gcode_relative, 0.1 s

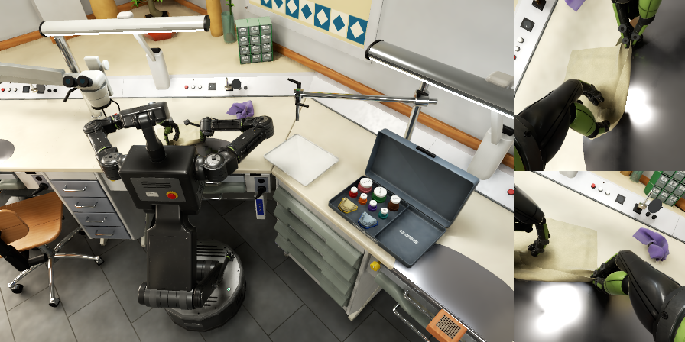R 469 -41 27, 1 31 -95, 100 0 1, 0, tips 18 49 123, 26 54 127, 5 38 119, -10 43 56, -22 42 51. L 458 131 33, -27 15 -95, -83 47 31, 40, tips 15 -19 124, 24 -74 126, 6 -74 125, -10 -40 66, -21 -39 60. Base. Camera -938 -536 1235, 69 10 -71, 8 -99 -6

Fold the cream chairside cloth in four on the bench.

T2 G91 G1 X-4.1 Y-2.9 Z-1.0 A0.0 B0.0 C0.0 S39.9
